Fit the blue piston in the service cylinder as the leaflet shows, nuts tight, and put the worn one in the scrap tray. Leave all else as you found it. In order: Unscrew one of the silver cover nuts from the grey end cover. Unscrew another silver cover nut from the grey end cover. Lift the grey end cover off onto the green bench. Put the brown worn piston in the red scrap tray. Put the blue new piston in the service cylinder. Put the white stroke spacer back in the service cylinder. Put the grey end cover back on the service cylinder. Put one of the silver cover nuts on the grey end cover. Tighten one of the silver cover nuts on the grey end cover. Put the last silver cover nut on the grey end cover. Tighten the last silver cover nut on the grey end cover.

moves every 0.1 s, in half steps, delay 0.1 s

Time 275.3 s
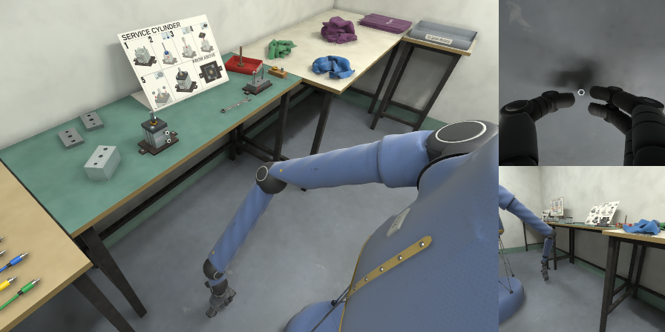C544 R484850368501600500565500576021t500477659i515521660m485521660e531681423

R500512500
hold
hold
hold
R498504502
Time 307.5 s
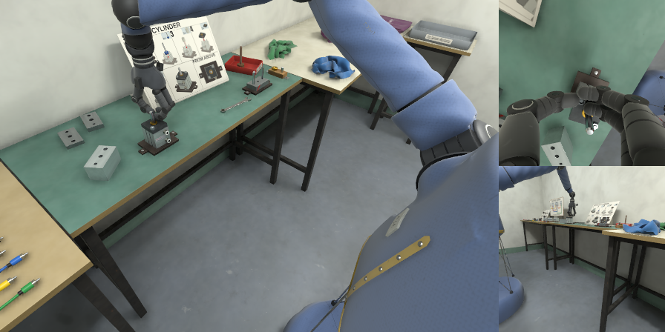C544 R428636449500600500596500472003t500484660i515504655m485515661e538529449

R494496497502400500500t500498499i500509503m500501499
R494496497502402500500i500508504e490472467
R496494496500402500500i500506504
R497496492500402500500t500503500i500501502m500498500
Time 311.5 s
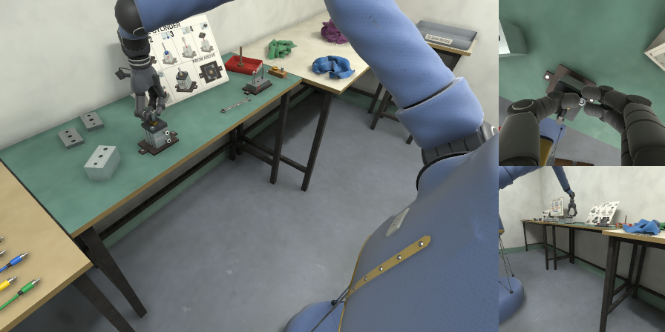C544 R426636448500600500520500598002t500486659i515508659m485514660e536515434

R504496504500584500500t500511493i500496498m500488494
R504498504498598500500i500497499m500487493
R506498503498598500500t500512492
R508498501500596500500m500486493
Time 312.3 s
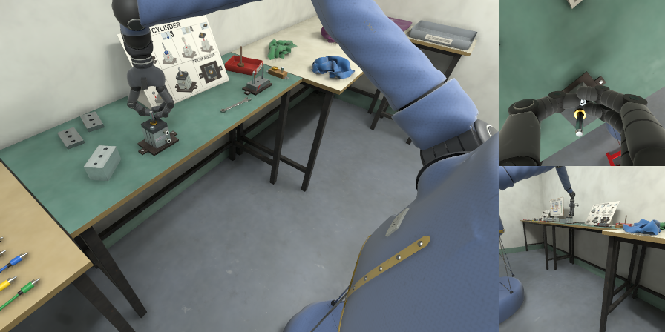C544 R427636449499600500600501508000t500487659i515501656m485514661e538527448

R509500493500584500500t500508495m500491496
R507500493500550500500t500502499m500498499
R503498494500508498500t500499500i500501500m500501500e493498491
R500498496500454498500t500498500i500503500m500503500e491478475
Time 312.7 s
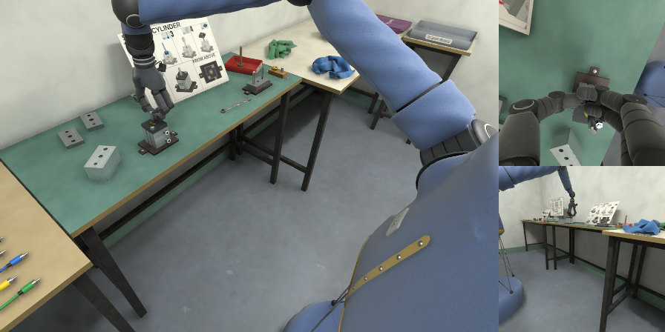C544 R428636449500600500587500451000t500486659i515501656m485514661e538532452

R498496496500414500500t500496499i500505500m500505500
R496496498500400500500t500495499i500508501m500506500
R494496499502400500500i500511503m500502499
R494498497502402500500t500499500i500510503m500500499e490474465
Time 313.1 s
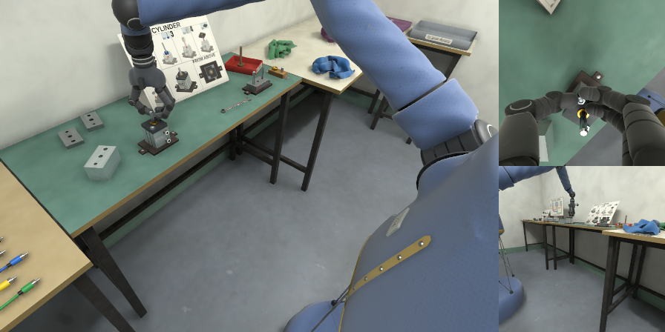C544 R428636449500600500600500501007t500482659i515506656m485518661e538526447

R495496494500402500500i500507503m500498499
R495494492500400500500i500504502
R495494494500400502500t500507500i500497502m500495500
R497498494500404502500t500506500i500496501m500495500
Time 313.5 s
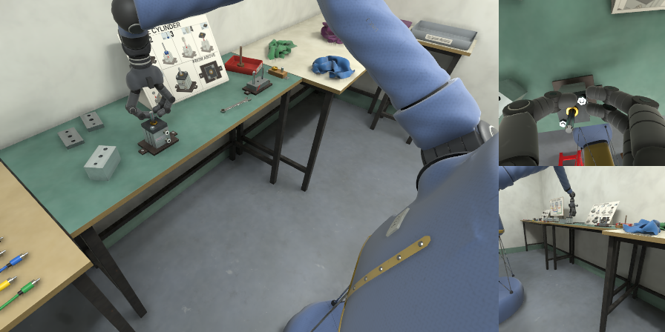C544 R426636449501600500571499570013t500481659i515516659m485518660e536519439

R499498494500414502500t500505500i500495500m500495500
R499498494502452500500t500499500i500495500m500498500
Rt500499499i500495500m500499499
R500498498t500503498i500499499m500496498
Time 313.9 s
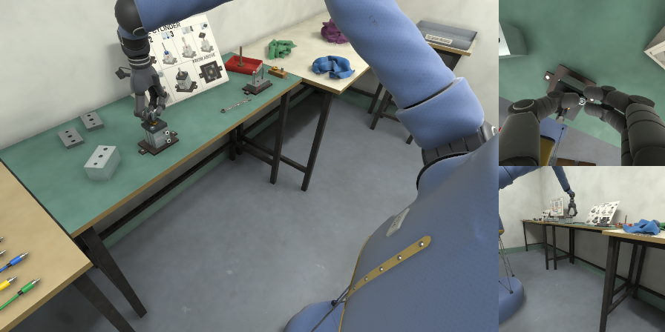C544 R426636448501600500520500598005t500485660i515511660m485515661e536514433

Rt500507496i500497497m500493496
R502496498500514502500t500512493i500494495m500490495
R502498500500550502500m500489494e497530530
R502498504498582500500t500512493i500495498m500488494
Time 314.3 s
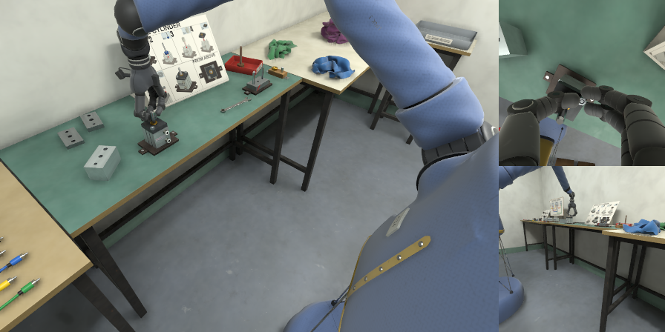C544 R426636448500600500524500597002t500486659i515507658m485515661e536515434

R505498506498596500500t500512493i500497499m500487494
R505498506500598500500
R506498503500600500500i500498500m500486493
R508500501500598500500t500513492
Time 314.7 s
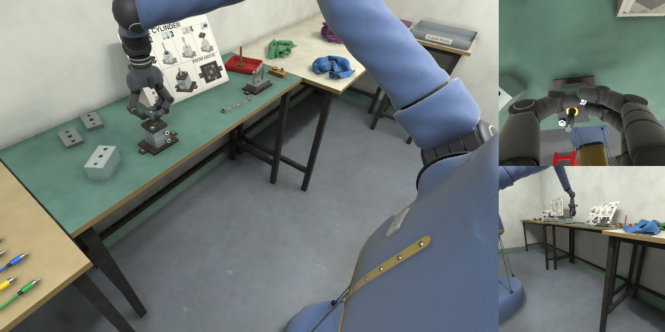C544 R426636448500600500580500560000t500487659i515502655m485515661e537522442

R510500501500598500500
R510500499500598498500e496534521
R512500497498596498500e494532519
R512500497500586500500t500509495m500491496e496530519
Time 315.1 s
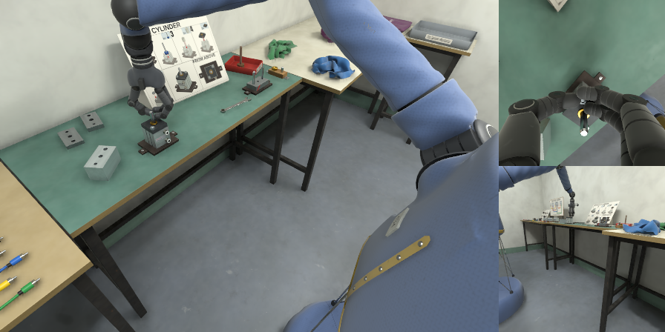C544 R427636449500600500599500489000t500487659i515501656m485514661e538528449

R510500497500552500500t500502499i500499500m500498499
R508500497500508498500t500499500i500501500m500501500
R504500498500456498500t500498500i500503500m500503500
R498498498500416498500t500497499i500505500m500505500
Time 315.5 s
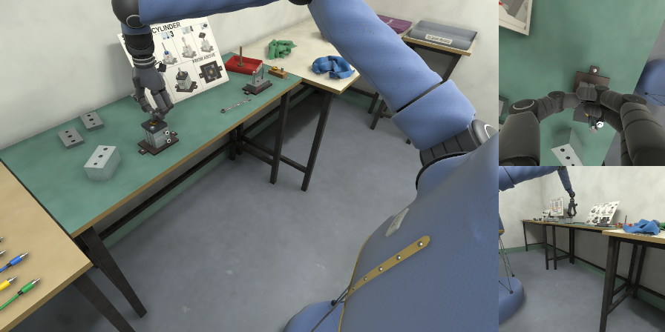C544 R428636449500600500588500453000t500485660i515501656m485513661e538531451

R496496496502400500500t500496499i500507501m500506500
R494496497502400500500i500511502m500503499e491474469
R496496496500402500500t500498499i500510503m500500499
R495496494500402500500t500500499i500508503m500498499
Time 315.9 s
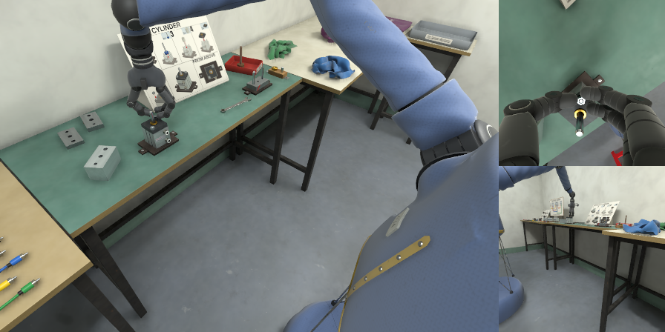C544 R428636449500600500598500520010t500481659i515508657m485519661e537526446

R496496496502404500500
R495496492502402500500t500507500i500497502m500495500
R497496492500402502500t500506500i500496501m500495500
R499498494500414502500t500505500i500495500m500495500
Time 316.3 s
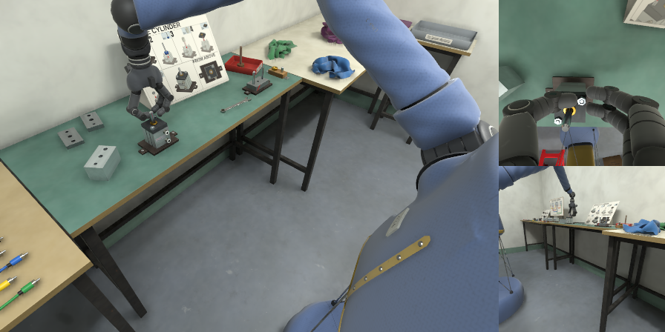C544 R426636448501600500557499582011t500482658i515515660m485517660e536519439

R500498496500452500500t500504500i500494500m500495500
Rt500500499i500498499m500499499
Rt500504497i500497498m500495497
R502498498t500508494i500495496m500491494
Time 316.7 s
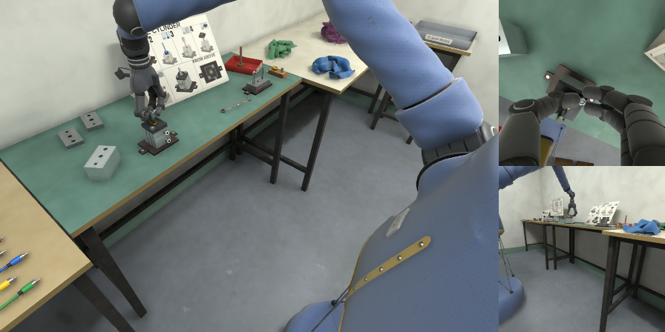C544 R426636448501600500520500598003t500486659i515509660m485514661e536516435

R502498498500512500500t500511493i500493496m500489494
R504498500500550500500
R504498504500584502500t500512493i500496498m500487494
R506498503500594502500i500497499
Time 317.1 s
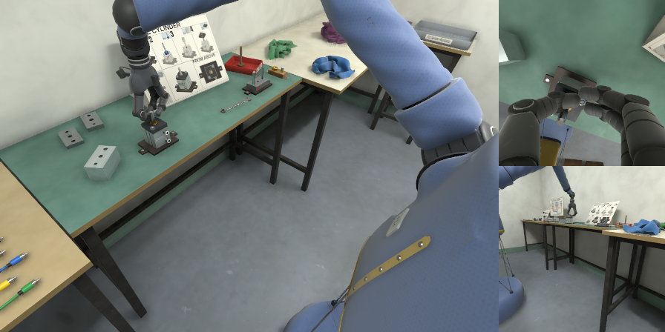C544 R426636448500600500537500593000t500487658i515503656m485515661e536518437

R506498503500598500500m500486493
R508498501498598500500t500512493
R508498499500598500500
R510500499500596498500
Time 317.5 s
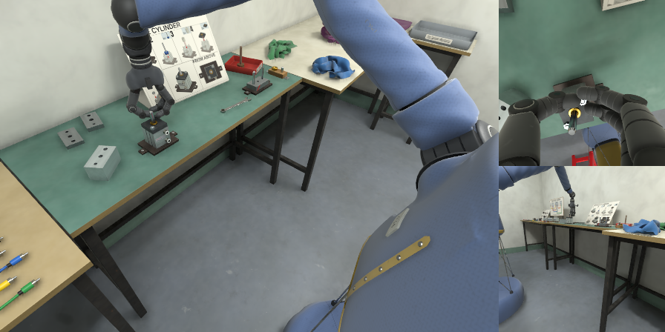C544 R427636449500600500590500544000t500487659i515501656m485514661e537525445

R510500497500596500500
R511500495500598500500
R511500495498588500500t500508495m500490495e496528519
R508500495498552498500t500502499i500499500m500498499e494512503
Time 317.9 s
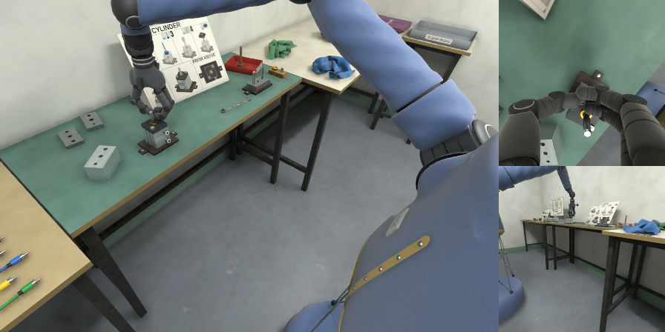C544 R428636449499600501596501471000t500487659i515501656m485514662e538532451

R506500495500508498500t500499500i500501500m500501500e491498491
R500498496502454500500t500498500i500503500m500503500e492488483
R498496496502414500500t500497499i500505500m500505500
R496496496500400500500t500496499i500507501m500506500
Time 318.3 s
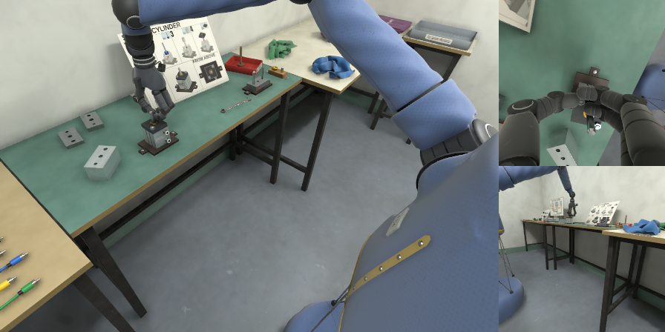C544 R429636449500600500593500463001t500485660i515502656m485514661e538530450

R494494497500400500500t500496499i500511503m500502500
R494496497502402500500t500498500i500510503m500500499e488474467
R496496496502402500500i500508503
R495494494500402500500t500501500
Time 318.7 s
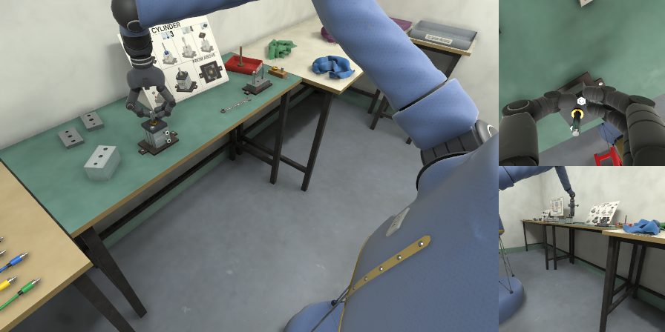C544 R427636449500600500592500538012t500480659i515512658m485519661e537524444

R495496494500400500500t500507500i500497502m500494500
R497498494500400502500i500496501
R499498492500416502500i500495501
R500496496500454500500t500499499i500495499m500499499
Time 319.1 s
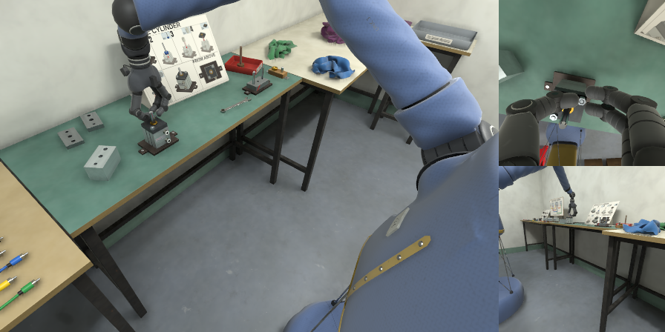C544 R426636448501600500540500592007t500485659i515513660m485515661e536518437

R500498498500486500500t500499499i500495500
Rt500503497i500498498m500496497
Rt500508496i500496497m500492497
R502496498500514500500t500509495m500492496
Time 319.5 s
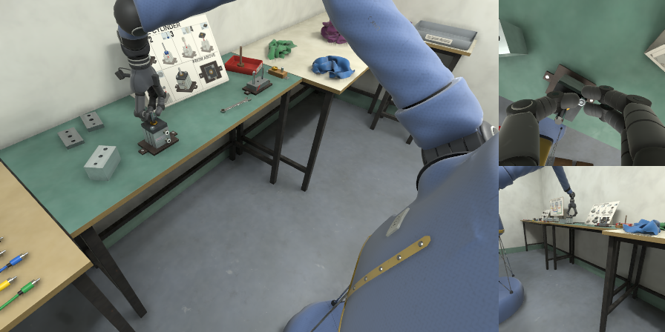C544 R426636448500600500520500598004t500485658i515508660m485514660e536516435

R504496500500550500500i500497498
R504498502500584500500t500509495i500497499m500490495
R506498503500596500500t500510495i500497499m500489495
R508498501500598500500t500511494i500497499m500488494
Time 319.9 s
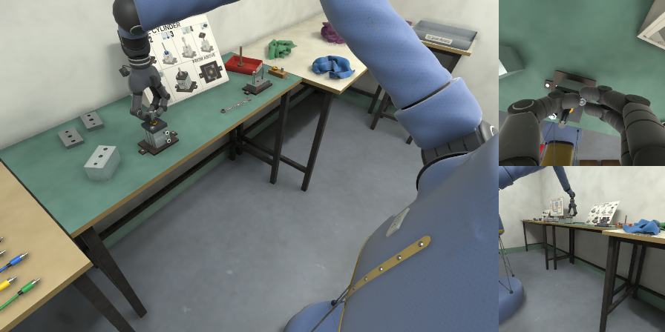C544 R426636448500600500552500585001t500486658i515505657m485514661e536519439

R508500499500598500500t500511493i500497498m500487493
R510500499500598500500i500498499
R510500497500598500500t500512493i500498499m500485493
R510500495500596500500
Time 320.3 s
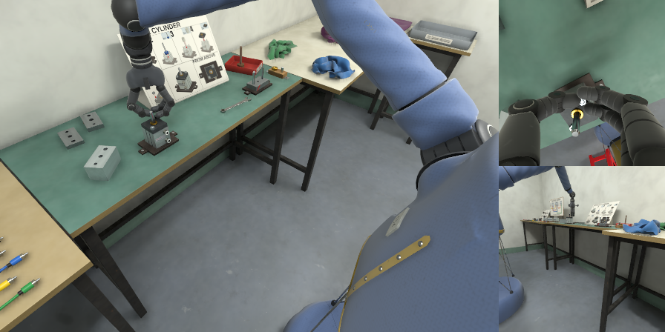C544 R427636449500600500597500526000t500487659i515502656m485514661e537526446

R509500493500596498500
R509502493498586498500t500508495m500491495e494530515
R505502493500552500500t500502499i500501500m500498499e496514504
R503500494500506500500t500499500m500501500
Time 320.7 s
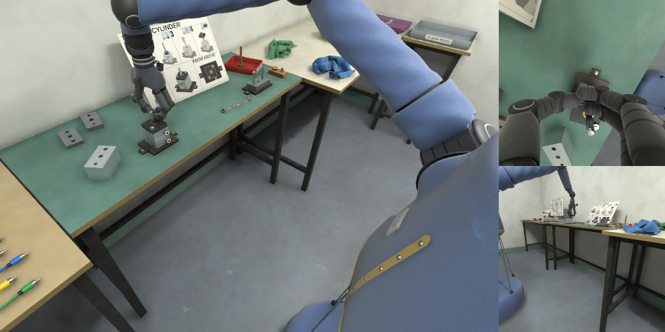C544 R428636449500600500590500456000t500486659i515501656m485514662e538532452

R500498496500454500500t500498500i500503500m500503500e490488483
R498498498502416498500t500497499i500504500m500505500
R496496496502402500500t500496499i500505500m500506499
R494494497500400500500i500510502m500502499
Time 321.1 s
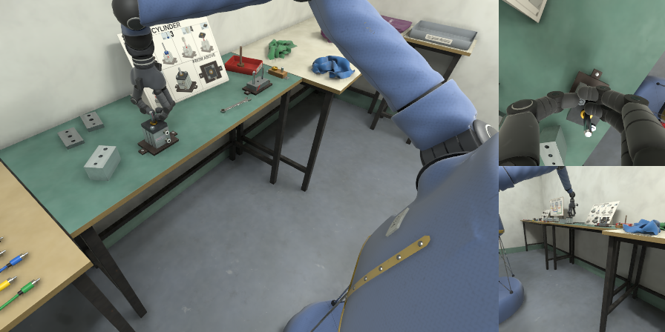C544 R428636449501600500598500481003t500484659i515504655m485516661e538529448

R494496497500402500500i500510504
R494496497500400502500i500509504m500499500e491474469
R495496494500402502500
R497496492502402500500t500507500i500497501m500494499
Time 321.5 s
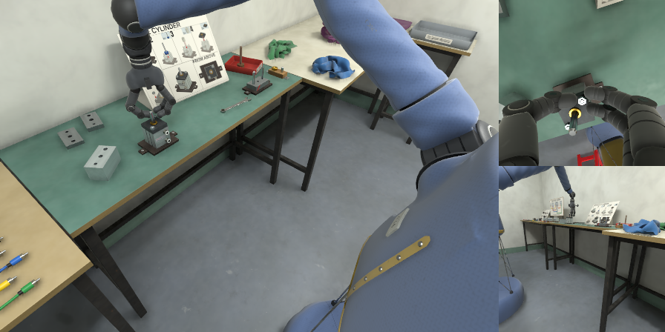C544 R427636449500600500583500555012t500481659i515514659m485518661e537522442

R497498494502402500500t500506500
R497498492500414502500t500506500m500495500
R500496496500452502500t500499500i500495500m500499500
Ri500495500m500500499
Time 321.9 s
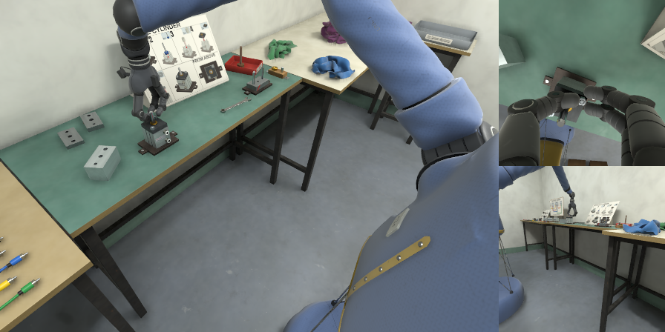C544 R426636448500600500527500596006t500485659i515512660m485515661e536516435

Rt500501499i500500499m500498499
Rt500506497i500498498m500495498
Rt500509495i500497497m500492497
R504496498500530500500t500506496i500498499m500494497e494524519
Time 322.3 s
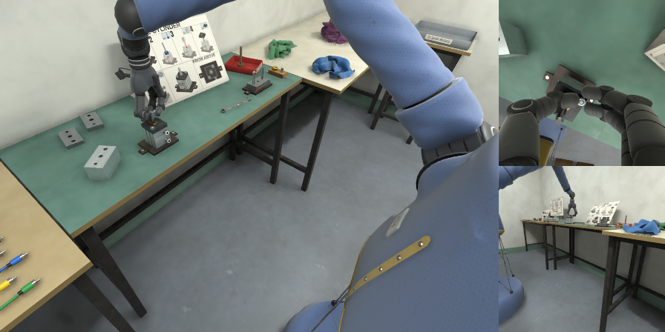C544 R426636448500600500521500598004t500485659i515509659m485515660e536515434

R504498502500570500500t500506496
R504500504500592500500t500506496m500492495
R506500503500598500500t500507496i500499499m500491495
R508500501498598500500t500509495i500497499m500490495
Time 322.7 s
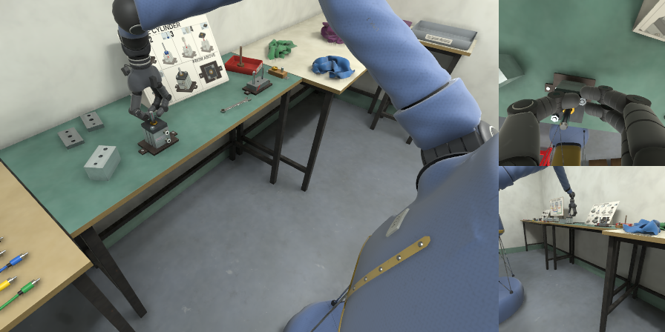C544 R426636449500600500560500580003t500486659i515507658m485515661e536520440

R508500499498598500500i500497498m500489494
R510500499500596500500t500511494i500496499m500488494
R510500497500598498500t500512493i500497498m500487493e494532521
R510500495500598498500i500498499
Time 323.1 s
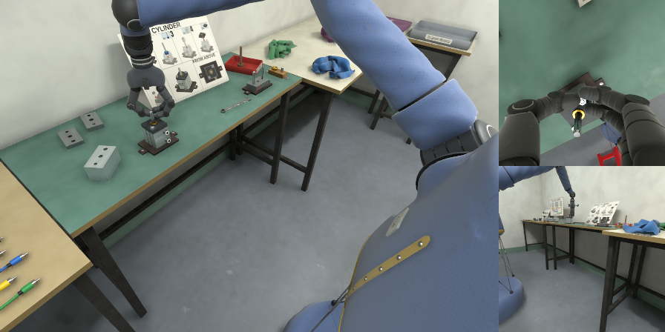C544 R427636449499600500598501518001t500486659i515504656m485515661e538527448

R509500493500596500500t500511494m500489494
R509500493500570500500t500505497m500495497e497522512
R506498495500530498500t500499500i500501501m500501501e493504495
R502498496500480498500t500498500i500502501m500502501
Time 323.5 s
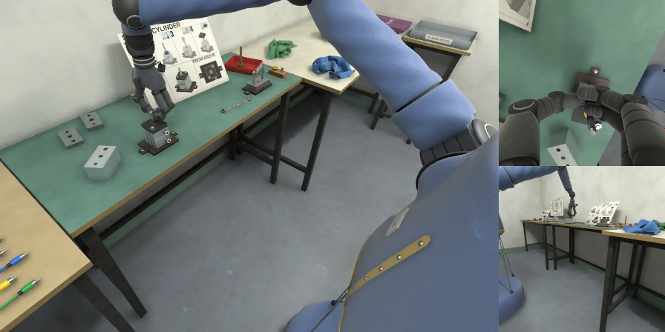C544 R428636449499600500588501453000t500486659i515502655m485514661e538532452

R500498498500432500500t500497500i500504501m500504501
R496496498502408500500t500496500i500505500m500505500e491478473
R496496498502400500500t500496500i500505500
R493494495500400500500t500498499i500508501m500501499
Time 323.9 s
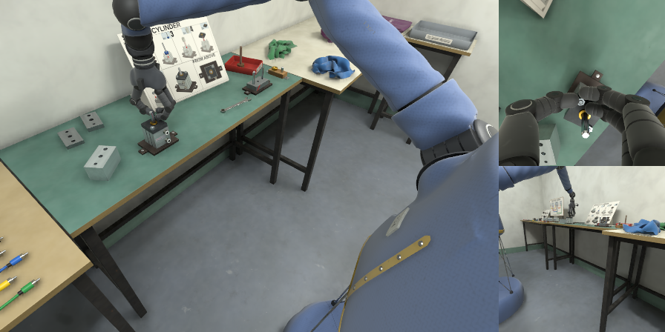C544 R428636449500600500600500491006t500483659i515505656m485517661e538528448

R493496495500400500500i500508503e490474467
R496496496502402502500i500507503m500499499
R497496494502402502500t500503500i500502503m500498499
R497496494500402500500t500506501i500497502m500495500
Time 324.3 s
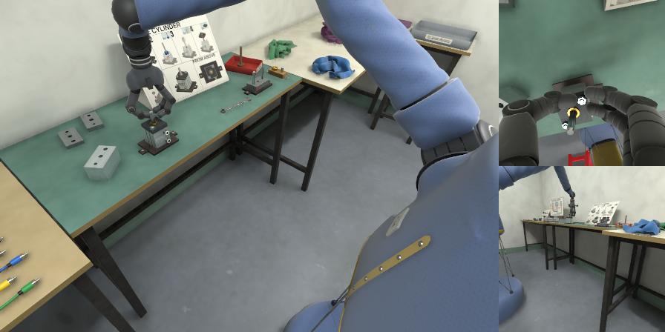C544 R427636449500600500578500563013t500481658i515514658m485518660e537521441

R497498492500404500500m500495500
R497498494500432500500t500505500i500495500m500495500
R502498496500474500500t500499500i500495500m500499500
R502498498t500502497i500498498m500497498
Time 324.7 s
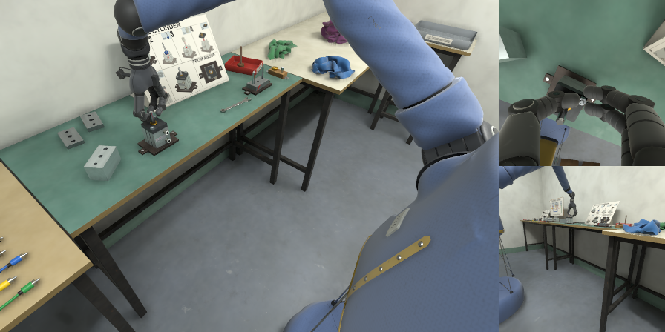C544 R426636448501600500523500597005t500486660i515511660m485515661e535515434

R502498498500500502500t500507495i500496497m500493496
Rt500510494i500495496m500492496
R500496498500502500500t500508495i500497498m500493496
R502496500500530500500t500509495i500497499m500491496e492524515
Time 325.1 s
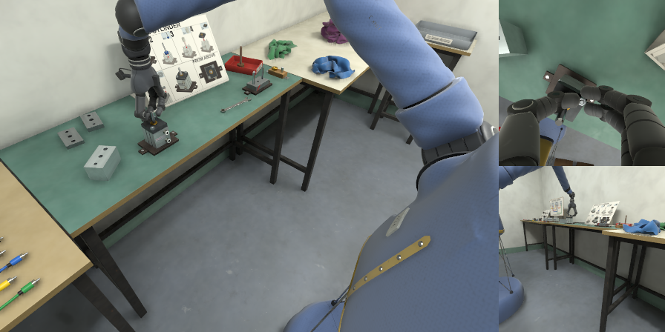C544 R426637448500600500520500598002t500486659i515506658m485515660e536515434

R502496502500570500500t500509494
R504498504500592500500t500510494i500497499m500489494
R506498503500598500500t500511494i500497499m500488494
R508498501500598500500t500511493
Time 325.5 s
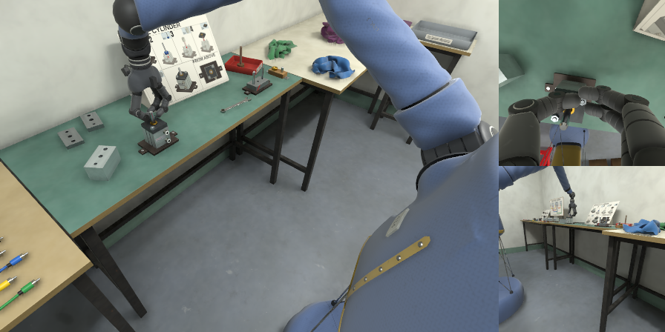C544 R426637448500600500560500580000t500487659i515503656m485515661e536520440

R508498501500596500500t500512493i500497499m500487493
R510498499500596500500m500486493
R510500497500596500500
R510500495498598498500e494534521
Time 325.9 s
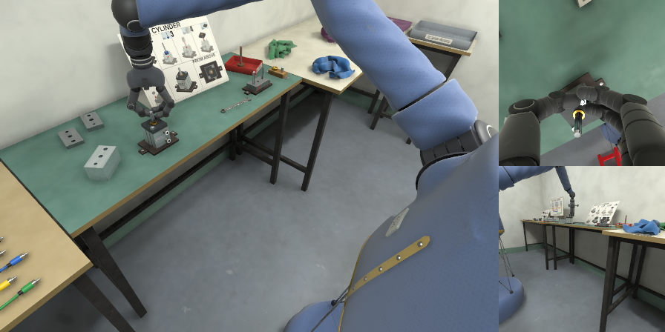C544 R427636449500600500598500517000t500487659i515501656m485515661e538527447

R509500493498596498500t500511493m500488493
R509500493500568500500t500505497i500499500m500494497
R505500493500530500500t500499500i500501500m500501500
R504498496500480498500t500498500i500502500m500502500e490490483
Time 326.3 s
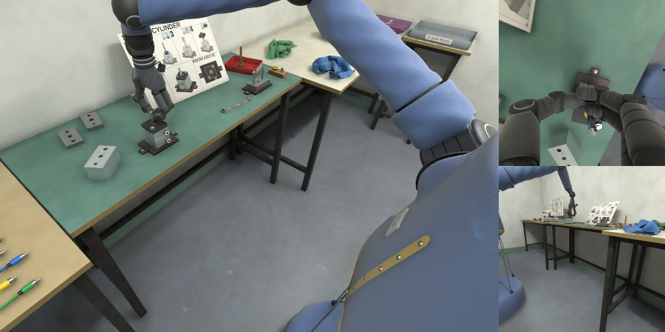C544 R428636449499600500588501452000t500487659i515501656m485514661e539532452

R498498496502430498500t500497500i500504500m500504500
R496496496502404500500t500497499i500505500m500506500
R494496499500400500500t500496500i500511502e493476473
R496496498500402500500t500498500i500511503m500501500
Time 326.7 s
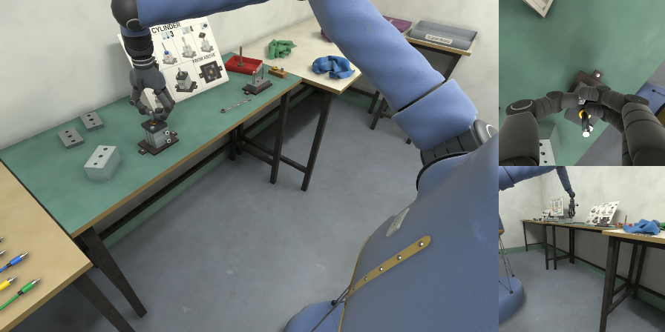C544 R428636449500600500600500492005t500483659i515504656m485517661e538528448

R495496494500402500500t500499500i500509503m500499500
R495496494500402502500i500505502
R495496494502404502500t500504499i500500501m500497499
R497496494502402500500t500507499i500496501m500494499
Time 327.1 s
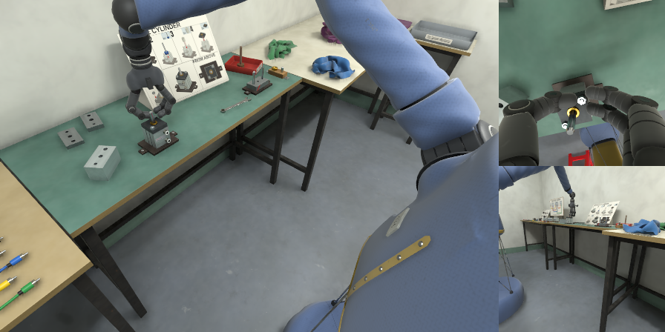C544 R427637449500600500578500563013t500481659i515515659m485518661e537521441

R497498492500404500500t500506500
R497496494500432500500t500501500i500496500m500495500
R500498498500472502500t500498500i500495500m500499500
Rt500500499i500499500m500498499
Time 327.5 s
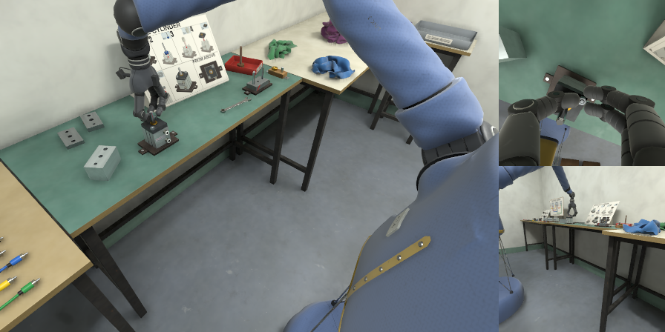C544 R426636448501600500523500597005t500485659i515511660m485515661e535515434

R502498498500500500500t500506496i500497498m500496497
Rt500510495i500496497m500493496
R502496496500502500500t500507496i500497498m500494497
R502496500500530502500t500506497i500499499m500494497
